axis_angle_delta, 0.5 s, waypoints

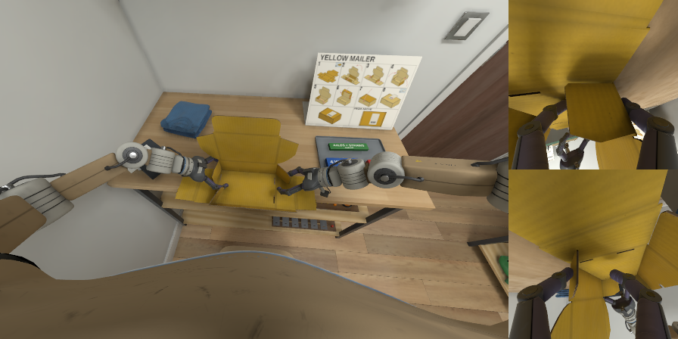R 394 -79 44, 20 69 -69, -91 39 12, 55, tips 0 -38 146, 0 33 146. L 420 153 27, 29 -64 -71, 96 20 21, 75, tips 0 46 146, 0 -45 146. Base. Head 5 57. Camera 87 6 601, 54 5 -84, 8 -100 0

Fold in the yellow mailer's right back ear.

right position: -0.5 6.0 0.0; rotation: -0.75 -0.08 0.65 8.9; gripper: 4.3; thumb: 0.0 0.5 0.0; index: 0.0 -0.3 0.0
left position: -0.2 0.0 -0.9; rotation: 0.53 -0.79 0.32 1.4; gripper: 8.5; thumb: 0.0 -0.1 0.0; index: 0.0 -1.2 0.0
base: 0.0 0.0 0.0
